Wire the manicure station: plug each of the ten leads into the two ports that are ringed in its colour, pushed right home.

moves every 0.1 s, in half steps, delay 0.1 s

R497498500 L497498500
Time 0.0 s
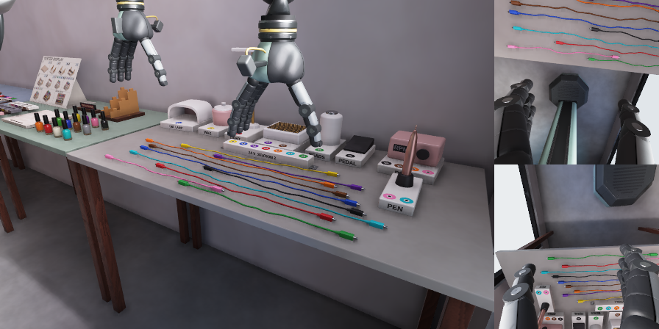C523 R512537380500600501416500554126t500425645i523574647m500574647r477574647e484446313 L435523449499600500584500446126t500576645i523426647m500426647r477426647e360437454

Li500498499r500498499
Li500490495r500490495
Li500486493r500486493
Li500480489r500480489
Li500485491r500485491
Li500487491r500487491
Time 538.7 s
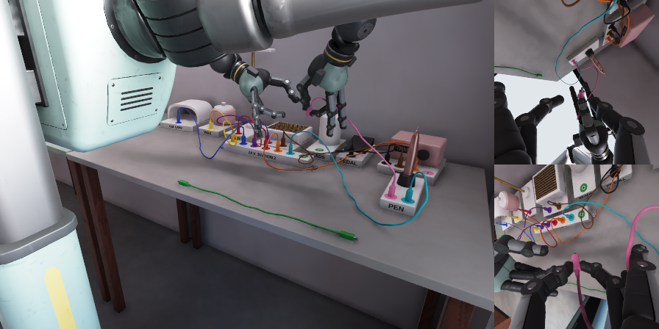C523 R543541442481584550567548444004t500488643i523588641m500510646r477579645e565478332 L525543455574547452567443547040t500530645i523398630m500472647r477398629e400489508

R585506531481576533500e507480541 L472444547514500502500
R586506535483578531500e507480551 L453454538528500505500
R580506534482576530500 L436474530545502508500
R582504533485578530500 L424494527557502511500
R585506534486580529500 L418508526562504515500
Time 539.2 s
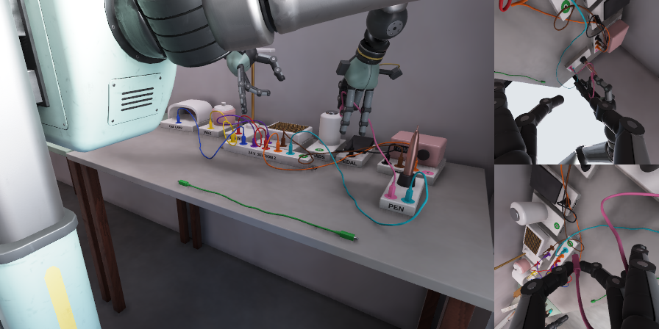C523 R566543450487588546500546411004t500488643i523588641m500510646r477579645e566474342 L516531467572558462570437535040t500530645i523398630m500472647r477398629e390473508

R584508529488580528500 L418516526563504517500
R584506529490580527500 L421516526564506518500
R588506528490582527500 L421518526563506520500
R588506521491582526500 L432514521553506519500e512440472
R588506514493582525500 L444512517541504517500e519450475
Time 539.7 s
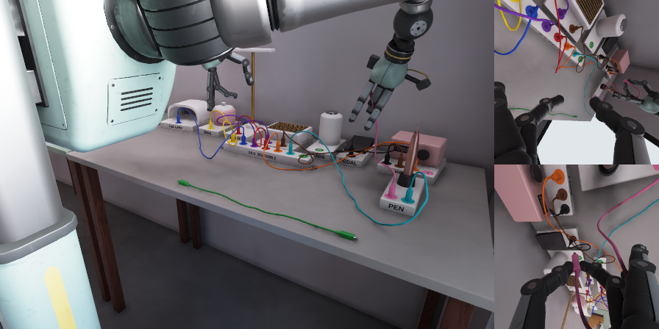C523 R590545459495591542428526435004t500488643i523588641m500510646r477579645e567474358 L494535475560580499580440494040t500530645i523398630m500472647r477397629e384455502

R589508501496582525500 L459510511531504513500e519466482
R588510490496580522500 L470508506520502508500
R587512478497570520500 L479504505511500505500
R579512469499554516500 L487502502
R565510467500540510500 L493500500
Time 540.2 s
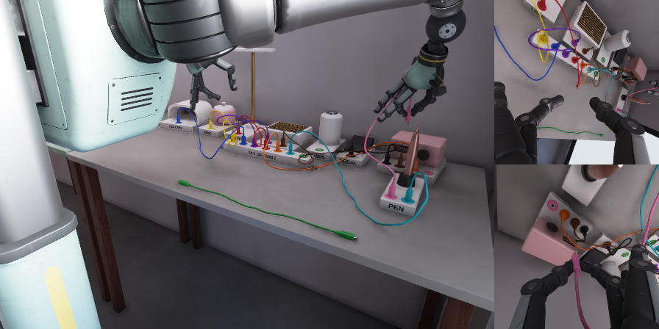C523 R615548458503592538400503501004t500488643i523588641m500510646r477579645e566477372 L484538479552583519585452478040t500530645i523398630m500472647r477397629e386447497

R550508467499528506500
R535506473500514503500
R523502481
R514500488 L497498500
R507500493
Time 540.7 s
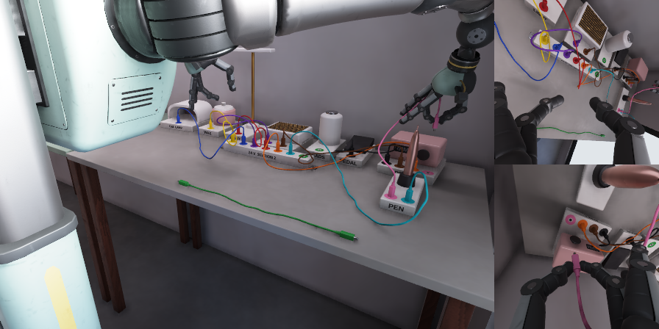C523 R629551451505593537403496523004t500488643i523588641m500510646r477579645e565479378 L483538479552583519585452478040t500530645i523398630m500472647r477397629e386447497

hold
R496498498499500498500
hold
hold
hold
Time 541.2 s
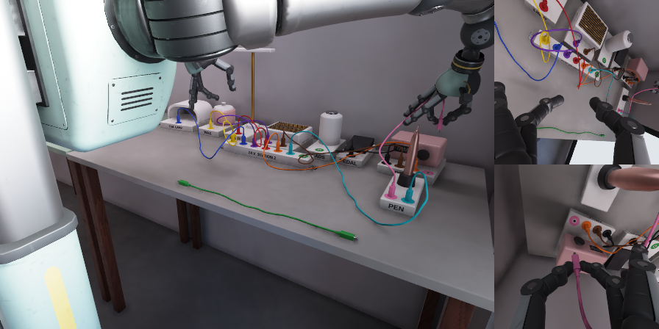C523 R630551450506593536403497523004t500488643i523588641m500510646r477579645e565479379 L483538479552583519585452478040t500530645i523398630m500472647r477397629e386447498

hold
hold
R493496500
hold
hold
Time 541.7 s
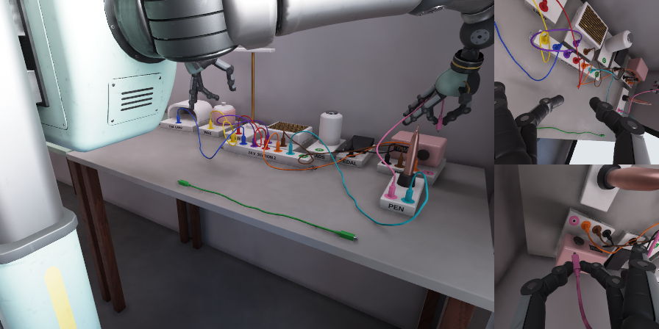C523 R630551450506593536403497523004t500488643i523588641m500510646r477579645e565479378 L483538479552583519585452478040t500530645i523398630m500472647r477397629e386447498

hold
R497508495501500502500
R498522494502502503500
R499536491502504506500
R498546490503504508500
R496560491503502508500e500532510
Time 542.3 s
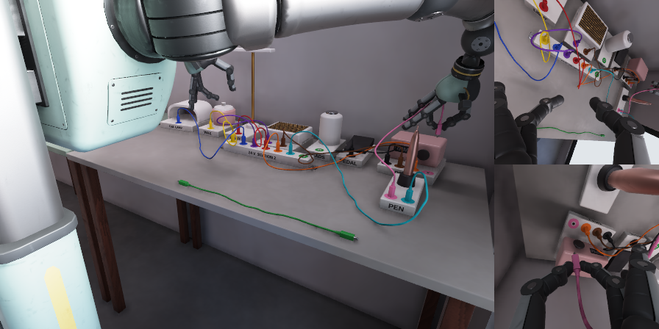C523 R630557449503593537403493525004t500488643i523588641m500510646r477579645e566484379 L483538479552583519585452478040t500530645i523398630m500472647r477397629e386447498

R494570492502502506500e500536510
R492562496502502503500e500538507
R490550497501502502500
R492536499
R491524501
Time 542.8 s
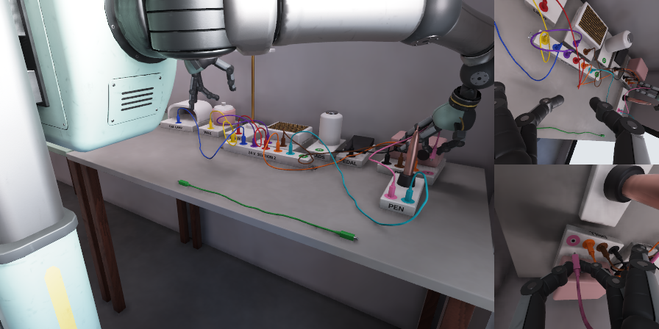C523 R629574448500592539404489526004t500488643i523588641m500510646r477579645e566492379 L483538479552583519585452478040t500530645i523398630m500472647r477397629e386447498

R493514500
R494506499
hold
hold
R494498499
hold
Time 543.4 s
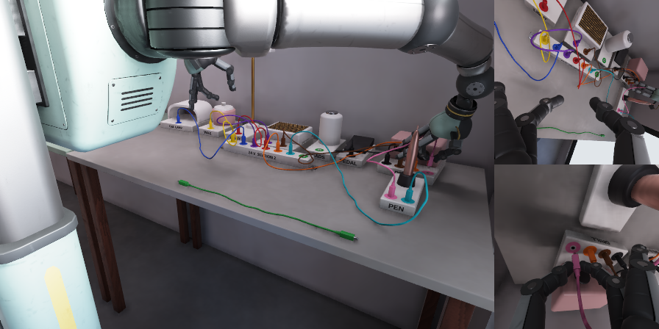C523 R629577448500592539404489526004t500488643i523588641m500510646r477579645e566493379 L483538479552583519585452478040t500530645i523398630m500472647r477397629e386447498

hold
hold
R498504497
R498510497
R498512497
R496510498
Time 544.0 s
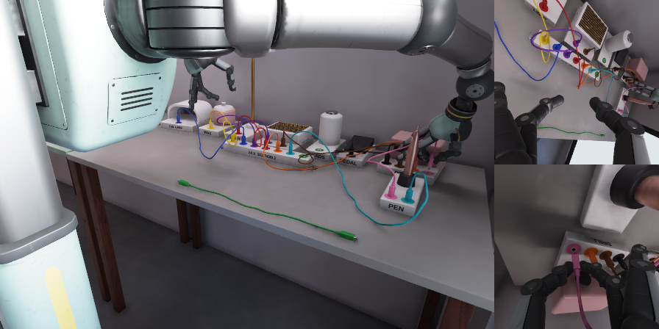C523 R629579448500592539404489526004t500488643i523588641m500510646r477579645e566494380 L483538479552583519585452478040t500530645i523398630m500472647r477397629e386447498

R496508501
R496508501
R496510498
R495514496
R497518495
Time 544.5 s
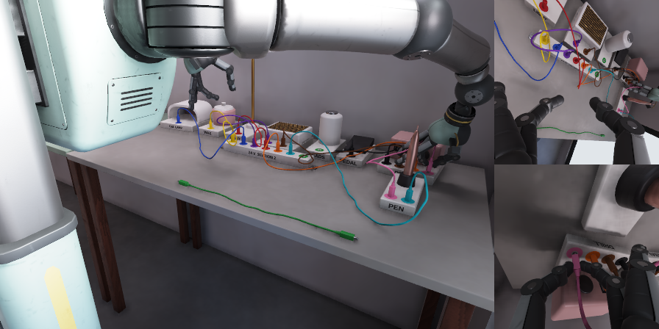C523 R629582448500592539404489526004t500488643i523588641m500510646r477579645e565496381 L483538479552583519585452478040t500530645i523398630m500472647r477397629e386447498

R497520495
R497520495
hold
hold
R497514495
R497518495
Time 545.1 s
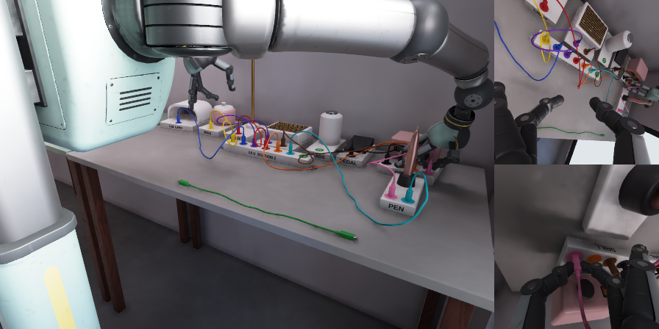C523 R629583448500592539404489526004t500489643i523588641m500511646r477579645e565497382 L483538479552583519585452478040t500530645i523398630m500472647r477397629e386447498

R497522495498500501500
R497524495
Rt500536475r500501499
hold
hold
R495510496t500535475r500498500
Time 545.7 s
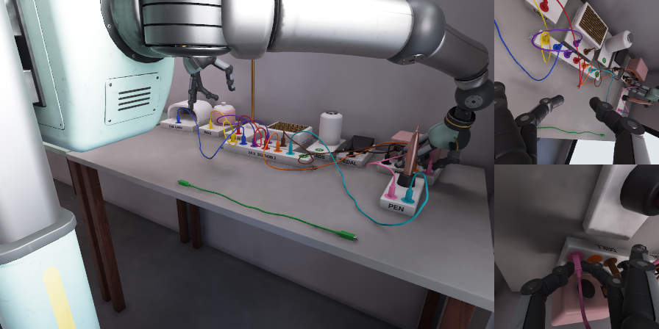C523 R629584448500592540404488526004t500490642i523588641m500511646r477579645e565498383 L483538479552583519585452478040t500530645i523398630m500472647r477397629e386447498

R495498496
R496496498
R496496498
hold
hold
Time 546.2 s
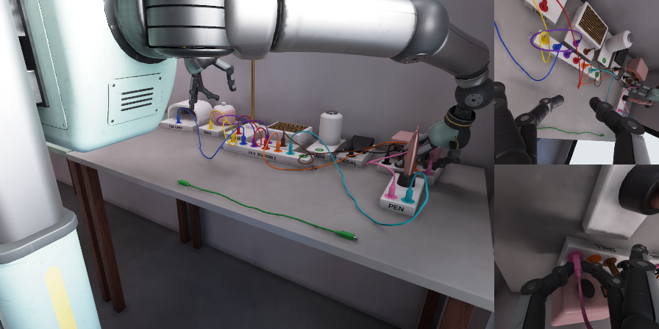C523 R629583448499592539404488526004t500489642i523588641m500511646r477577645e565497382 L483538479552583519585452478040t500530645i523398630m500472647r477397629e386447497

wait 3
R496496498
hold
hold
Rt500532479i500503498m500450457r500503499
Rt500516491i500504497m500469480r500512494
Rt500495501i500509493m500499498r500520489
Rt500487502m500511500r500518489
Rt500486503i500509493m500512501r500513491
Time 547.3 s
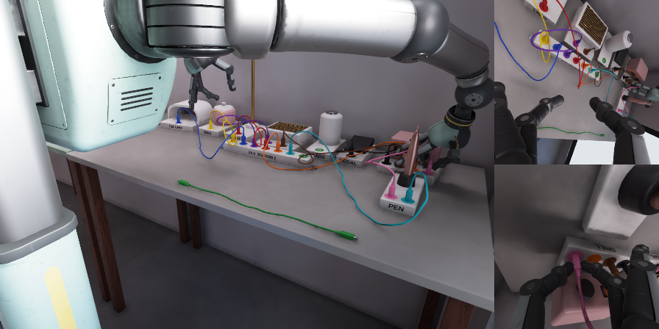C523 R629583448499592539404488526008t500487643i523590639m500513646r477592638e565497382 L483538479552583519585452478040t500530645i523398630m500472647r477397629e386447497

Rt500488502i500507495m500512501r500508493
Rt500495501m500505501
Rt500499500m500501500r500502498
R494494499t500501500i500505496m500498500r500503497
R496490498i500505496
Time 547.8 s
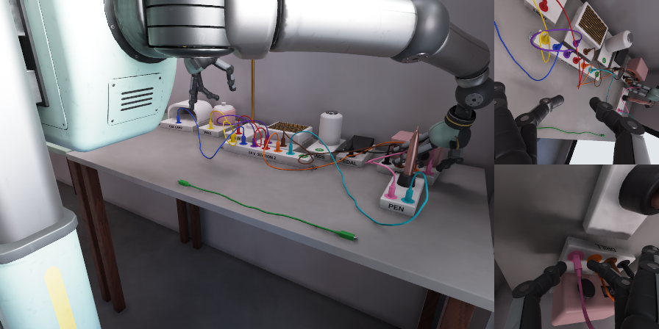C523 R629583448499592539404488526030t500475645i523597634m500524647r477600632e565497382 L483538479552583519585452478040t500530645i523398630m500472647r477397629e386447497

R497482495i500505496
R497472495
R500456493
R503440490
R506426488
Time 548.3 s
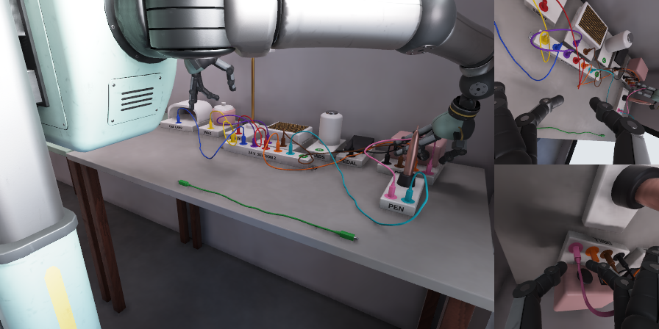C523 R630576447499592539404488526028t500476645i523601630m500522647r477600631e565494380 L483538479552583519585452478040t500530645i523398630m500472647r477397629e386447498

R508414487
R506406488
R508404490
R506410491
R503420493
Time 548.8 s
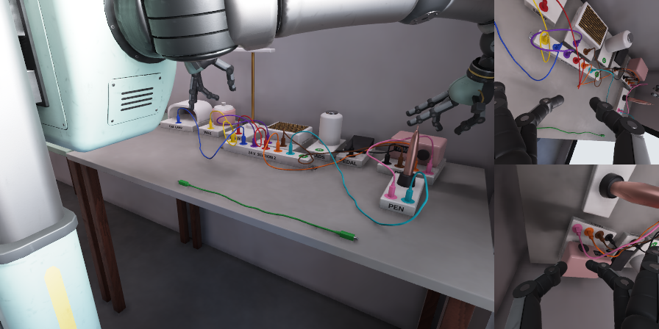C523 R634552444499592539404488526028t500476645i523601630m500522647r477600631e564482383 L483538479552583519585452478040t500530645i523398630m500472647r477397629e386447497

R499444496
R496474498
hold
R495500496
hold
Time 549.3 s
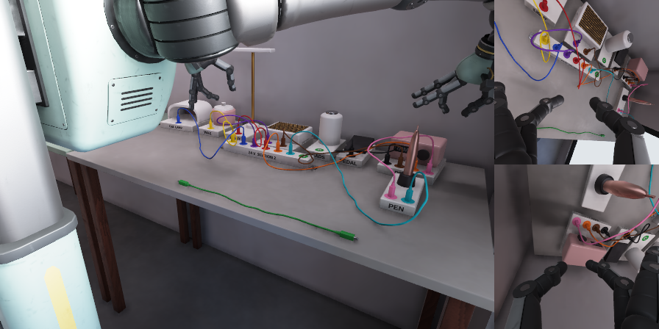C523 R635543444499592539404488526028t500476645i523601630m500522647r477600631e562477387 L483538479552583519585452478040t500530645i523398630m500472647r477397629e386447497

hold
R480494489498494497500
R463490479494488495500e518474431
R447482466490480490500
R435478455490474485500
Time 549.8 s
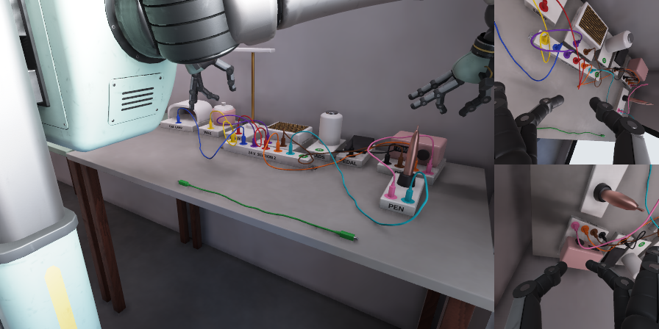C523 R629542440500594535402493519028t500476645i523601630m500522647r477600631e565472372 L483538479552583519585452478040t500530645i523398630m500472647r477397629e386447497

R427478451494474485500
R422482452497476485500
R420484451501476484500
R408486442506474484500
R398488435509472484500
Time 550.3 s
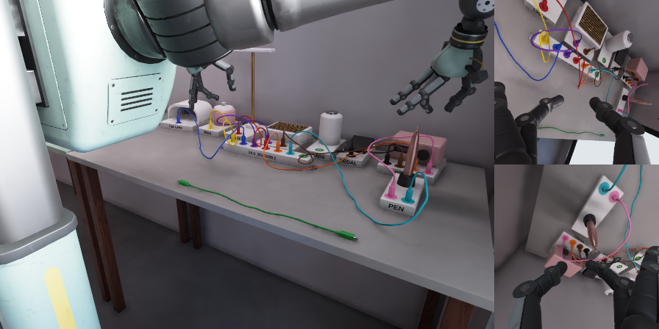C523 R611537427508594534400509498028t500476645i523601630m500522647r477600631e566473345 L483538479552583519585452478040t500530645i523398630m500472647r477397629e386447497

R395492430509470484500
R395498430511470485500
R396502431513470484500
R399510432510468483500
R399526432502468486500e441562419
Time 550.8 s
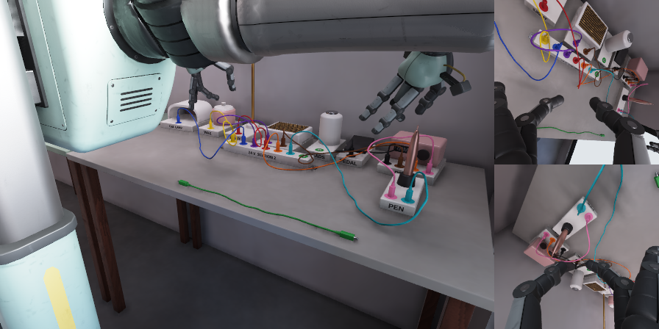C523 R585536408513588546407527474028t500476645i523601630m500522647r477600631e557491311 L483538479552583519585452478040t500530645i523398630m500472647r477397629e386447498

R405542437494470487500e445530436
R413560442482470488500e457496449
R423574449473470490500e477470470
R434586458469470495500e502458496
R441594461464470498500e521456519
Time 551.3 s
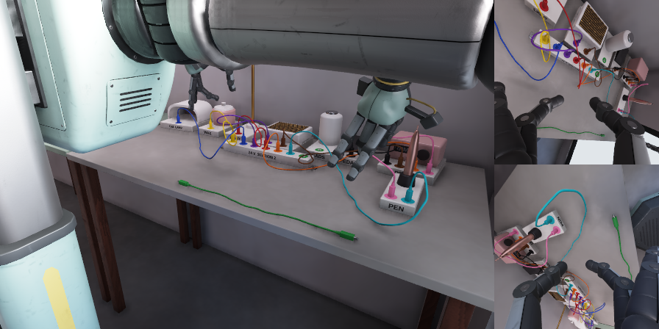C523 R562552392512592537422532446028t500476645i523601630m500522647r477600631e543497295 L483538479552583519585452478040t500530645i523398630m500472647r477397629e386447498

R449600465463472499500e541474545
R453600472463474496500
R465588481467478494500
R478570489474482494500
R489552495481488494500
